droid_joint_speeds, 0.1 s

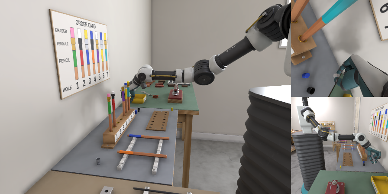R joints 28 44 55 29 -49 -22, 494 -679 933, -4 -38 -92, 99 -10 0, 2, tips 15 34 124, 16 58 125, 7 44 71, -10 40 63, -22 39 57. Torso joints 439. Base. Camera 612 414 1254, -20 -95 -26, -98 21 -1

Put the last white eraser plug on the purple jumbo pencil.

[0.05, 0.04, 0.58, 0.19, -0.54, -0.24, 1.00, 0.000, 0.000, 0.000, 0.000, 0.000, 0.000, 0.000, 0.000, 0.000, 0.000, 0.000, 0.000, 0.000, 0.000, 0.000, 0.000, 0.000, 0.000, 0.00]
